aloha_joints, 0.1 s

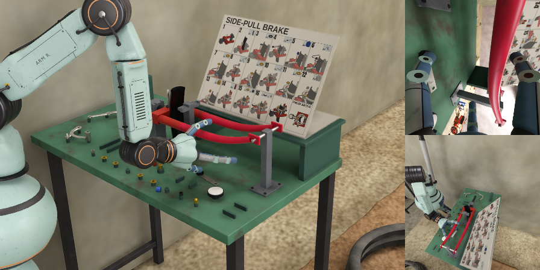R joints 63 44 129 136 75 -144, 337 -410 87, 89 -34 -32, 9 -54 83, 142, tips 0 -81 147, 71 41 146, -71 41 146. Torso joints 245. Base. Camera -912 -1121 826, 78 46 -43, 50 -87 -3
[1.099, 0.768, 2.260, 2.379, 1.318, -2.508, 1.00, 0.000, -0.081, 0.147, 0.071, 0.041, 0.146, -0.071, 0.041, 0.146, 0.245, 0.000, 0.000, 0.000]

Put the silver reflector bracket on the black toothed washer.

[1.137, 0.774, 2.298, 2.349, 1.350, -2.542, 1.00, 0.000, -0.087, 0.144, 0.070, 0.041, 0.147, -0.071, 0.041, 0.146, 0.245, 0.000, 0.000, 0.000]
